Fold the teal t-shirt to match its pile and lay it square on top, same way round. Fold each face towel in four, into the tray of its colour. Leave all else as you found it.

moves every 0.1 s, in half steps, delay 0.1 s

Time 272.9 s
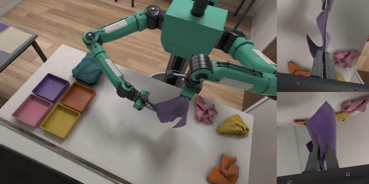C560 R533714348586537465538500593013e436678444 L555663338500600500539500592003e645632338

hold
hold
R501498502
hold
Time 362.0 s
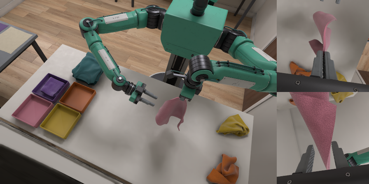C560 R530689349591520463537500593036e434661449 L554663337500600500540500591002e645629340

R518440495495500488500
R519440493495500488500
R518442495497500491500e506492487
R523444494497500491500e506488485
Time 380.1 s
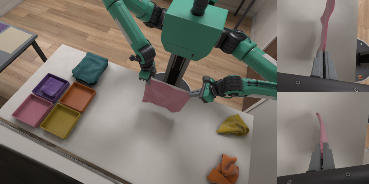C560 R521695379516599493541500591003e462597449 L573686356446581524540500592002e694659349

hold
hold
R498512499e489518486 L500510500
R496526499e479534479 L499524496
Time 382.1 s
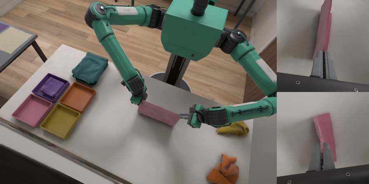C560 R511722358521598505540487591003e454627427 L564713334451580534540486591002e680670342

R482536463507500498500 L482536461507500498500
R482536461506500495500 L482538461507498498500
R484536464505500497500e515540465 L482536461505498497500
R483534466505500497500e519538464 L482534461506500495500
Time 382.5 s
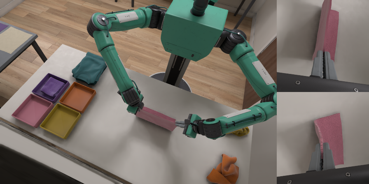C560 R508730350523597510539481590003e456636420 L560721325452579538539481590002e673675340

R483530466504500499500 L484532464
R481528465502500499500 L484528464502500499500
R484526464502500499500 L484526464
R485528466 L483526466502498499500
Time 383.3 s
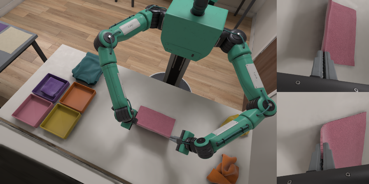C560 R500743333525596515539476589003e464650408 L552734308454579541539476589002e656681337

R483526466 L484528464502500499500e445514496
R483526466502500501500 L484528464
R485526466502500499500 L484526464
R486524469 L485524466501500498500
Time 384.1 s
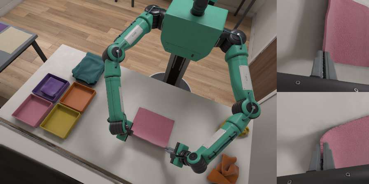C560 R496750324526595516539475589003e472662401 L548742298455578543539475588002e642685336

hold
hold
R497498503
R497498503
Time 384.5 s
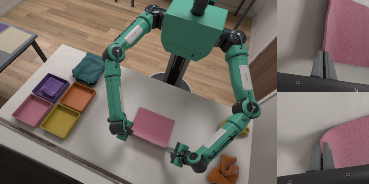C560 R496751323526595516539475589003e472662401 L548742298455578543539474588002e642685336

hold
hold
hold
R502490509497500503500 L503488509498500501500
R504480516493500504500 L508480517493500504500
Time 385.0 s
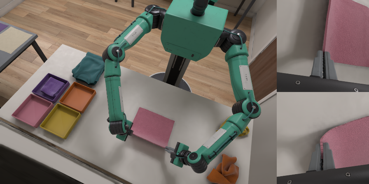C560 R496750324525596515539476589003e471661402 L548742298454578542539475589002e643684336

R504474520491500503500 L510474522488500505500
R506476521491500503500 L510474524489500503500
R507476519490500505500 L508474521491500503500
R505478518490500505500 L508476521490500505500
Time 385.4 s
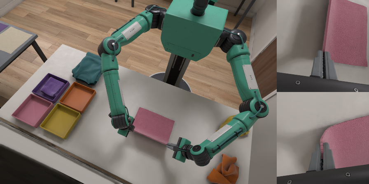C560 R497745327522597508540484590003e466653406 L550737303452580536540483590002e652682336

R507480525486500506500 L512478529486500506500e543484502
R511482533481500509500e464474535 L516480538481500509500
R514482538478500510500 L519480543479500508500
R513484535479500508500 L519482543478500510500
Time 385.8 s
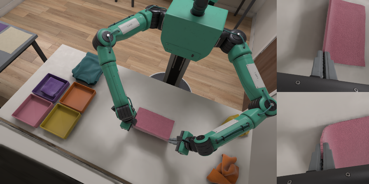C560 R499742333516599496540498591003e459646414 L553733309447581526540497591002e664679338

R513492535479500508500e476476531 L517492542478500510500
R512502537478500510500e474490530 L519502543478500510500
R514506538478500510500e475500528 L518506545479500508500
R514504538478500510500e476506526 L518506545479500508500
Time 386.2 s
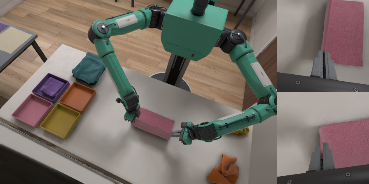C560 R503742341509597478540517590003e454642420 L557733319441580511540516590002e676678341

R511510533479500508500e477516522 L517512541477500506500
R510516530481500509500e478526518 L516518538477500506500
R510522528481500509500e476540518 L513522535480498504500
R509522528481500509500e478546517 L513522533480498504500
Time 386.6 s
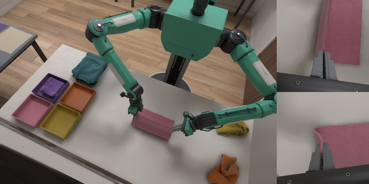C560 R505745347503593465538532587003e449646425 L560737327438578499538532587002e684679344

R509520528481500509500e481540515 L513520535478498504500
R509518528481500509500e483532514 L514520536478498504500
R510518528481500507500e489528509 L513520533480498503500
R507520525483500508500e494534505 L512522529482498503500
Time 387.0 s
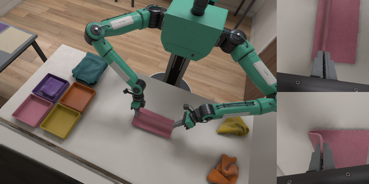C560 R507749352498589454536544582003e445653428 L562741333436576488536544582002e688681347

R508522523483500508500 L513522527482498503500
R508520523483500508500 L513522527482498503500
R508520523483500508500 L512520529482498503500
R508520523485500508500 L512520529482496503500
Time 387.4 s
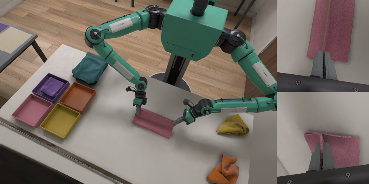C560 R509754357494582444534555576003e444661430 L564746338434572478534555577002e692687351

R507518519488500507500 L510518522483496501500
R504512514488500505500 L508516517487496500500
R503512511490500505500 L506514516490498499500
R503512511493500504500 L506512514490498499500
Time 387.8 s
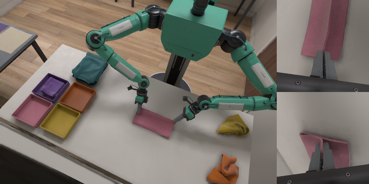C560 R510757360490577436531563571003e443668431 L566750342434569469532563571002e693693353

R502506509495500503500 L506506508
L503502505498498501500
hold
hold
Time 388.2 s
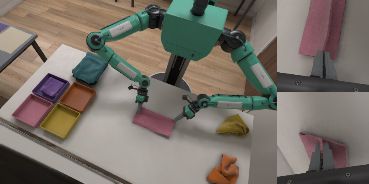C560 R510758360490575435531564570003e443670431 L567751343434567467531564570002e694695355

L502504501
R499500502 L501510502
R499498504 L501514502
R499496504500500500515 L501514502498500499515
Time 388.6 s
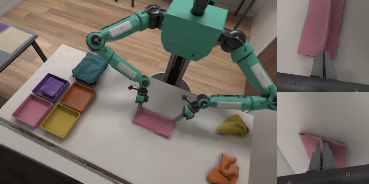C560 R510757360490575435531564570003e443670431 L567753343434568467531564570002e694696355

R499494502 L502506501
R499492502 L502496501
R501498502
R501496502 L501494502
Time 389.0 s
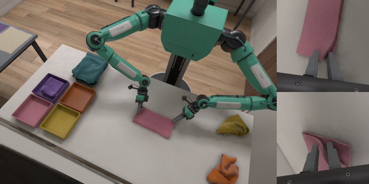C560 R510756360490575435531565570018e443669431 L567754343434567467531565570017e694697355

R502494509e501492498 L506490508
R503490518e500488500 L511486512
R506488523e496494505 L514484515
R506486523e496498507 L516486515
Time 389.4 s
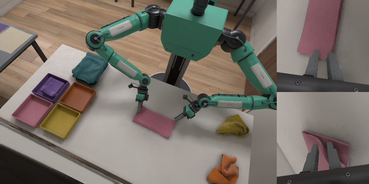C560 R511755363490575435531564570018e442668432 L569751345434567467531565570017e696695356

R506488523e496500507 L516486515
R504486520e496494505 L515484513
R506484523 L517482513
R506482529 L518480516
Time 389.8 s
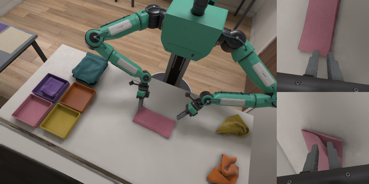C560 R512752368490575435531564570018e441667434 L572749348434567467531564570017e699693358

R508478529 L521478515
R508478529 L520478516
R506480529 L521478515
R507480525502498501503 L519478514501500498503
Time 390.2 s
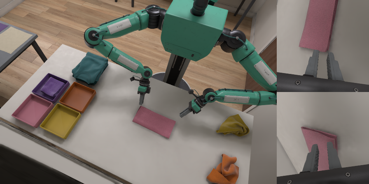C560 R514748374490575435531564570018e440666436 L577744350434567467531565570017e704690360

R512482508505490504500 L518480510504500495500
R517486491510478507500 L517482505507500492500
R518488480514472508500e511462483 L518482503507500490500
R519486478517472507503 L517480505507500490500
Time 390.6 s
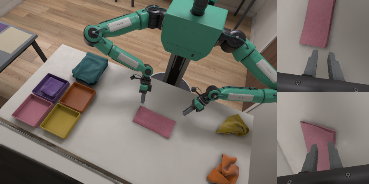C560 R517745373495579439518561577021e441660434 L581740351438572469534560572020e706685361

R518486480517472507500 L519478506508500488500
R520486481516472509500 L520480504508500488503
R518486480514472508500 L518480503508500488500
R519486478514472508505 L518480503507500490500
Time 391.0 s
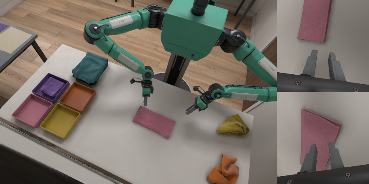C560 R521742367502586450495550586029e445650429 L585736352445579474539552576023e707680360

R518486480517472507500e523462478 L517480505507502490500
R518486482517472507500e520476481 L517480505505502489500
R518486482516472509500 L517478505506500487500
R518486482514472508504 L518478503508500488504e499478496
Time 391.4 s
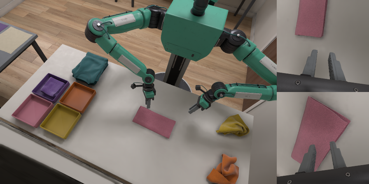C560 R524740364506591460477540588029e451643424 L588732353451584478543546578023e708677360

R516486482514472508500 L520480504508500488500e499476496
R518486482514472508500 L520480504507500490500
R516486482516472509500 L517480505507500490500
R516486482517474507504 L518480503508500488500
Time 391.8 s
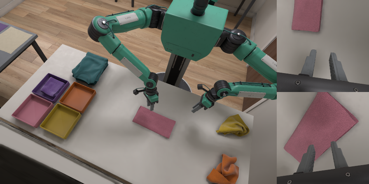C560 R528738359507596471457529585033e458636418 L593728353457589483546538580027e708672360

R516484482515472506500 L517478505508500488500
R515484484514472508503 L517478505508500488504
R515486484514472508500 L517478505507500490500
R515486484516472509500 L517478505507500490500
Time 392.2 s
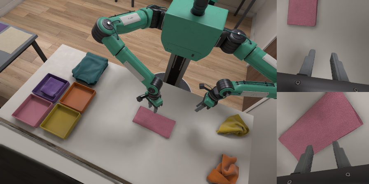C560 R531735355506598483439517577040e463635413 L597724353465593488549529582031e708670360

R515486484516472509500 L518480503508500488500
R514484481514472508504 L518480503506500487500
R514484481514472508500 L517478505505500489500
R513486485515474506500 L517480507507500490503
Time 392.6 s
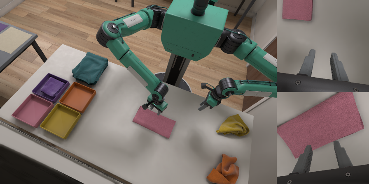C560 R535732351502600496423504564044e470636408 L600720354473596493551521583031e708667359

R509490492509484505500 L511486505
R502496499
hold
hold
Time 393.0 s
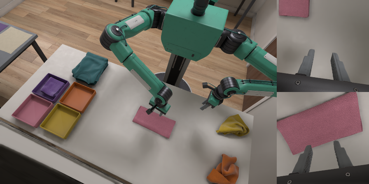C560 R536731349500600500419500559044e472637406 L602718354476597495552518584034e708666359

L499498502
hold
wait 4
L497498503
hold
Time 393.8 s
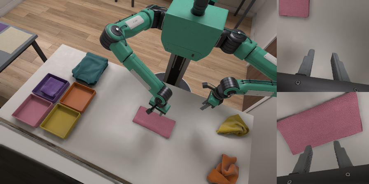C560 R536731349500600500419500559044e472637406 L602718354476597495552518584034e708666359

hold
hold
R500520494500492500500e509514490
R502544486500486500500e514532481
